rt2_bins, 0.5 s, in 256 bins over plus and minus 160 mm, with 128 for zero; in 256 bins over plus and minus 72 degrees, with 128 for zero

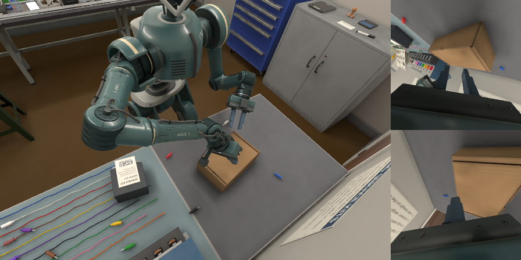R 488 -120 143, 45 35 -82, -87 -6 -49, 0. L 392 25 138, 39 -70 -59, 78 60 -20, 30. Base. Camera 588 -535 813, -35 49 -79, 74 67 9

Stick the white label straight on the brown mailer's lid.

0 55 65 140 168 107 121 185 150 125 133 148 146 152 185 128 128 128
